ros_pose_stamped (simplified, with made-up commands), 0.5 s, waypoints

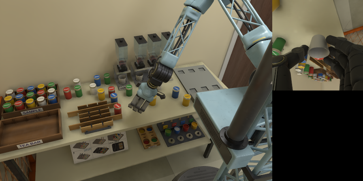R 426 425 114, 21 38 -90, -90 44 -3, 44, tips 0 -33 175, 30 28 177, 0 35 179, -30 28 177. Base. Camera -402 600 962, 73 -15 -66, -19 -98 1
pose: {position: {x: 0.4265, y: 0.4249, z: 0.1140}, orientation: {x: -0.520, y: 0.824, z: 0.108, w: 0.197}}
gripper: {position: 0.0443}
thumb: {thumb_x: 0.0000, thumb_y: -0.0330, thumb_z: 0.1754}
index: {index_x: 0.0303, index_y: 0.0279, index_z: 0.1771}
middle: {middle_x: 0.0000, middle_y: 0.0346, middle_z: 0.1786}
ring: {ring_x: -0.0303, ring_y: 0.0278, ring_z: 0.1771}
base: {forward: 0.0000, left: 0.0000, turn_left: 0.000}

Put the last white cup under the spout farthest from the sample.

pose: {position: {x: 0.5338, y: 0.2644, z: 0.1382}, orientation: {x: -0.421, y: 0.882, z: 0.077, w: 0.198}}
gripper: {position: 0.0297}
thumb: {thumb_x: 0.0000, thumb_y: -0.0277, thumb_z: 0.1740}
index: {index_x: 0.0303, index_y: 0.0274, index_z: 0.1771}
middle: {middle_x: 0.0000, middle_y: 0.0264, middle_z: 0.1772}
ring: {ring_x: -0.0303, ring_y: 0.0275, ring_z: 0.1770}
base: {forward: 0.0002, left: 0.0000, turn_left: 0.000}
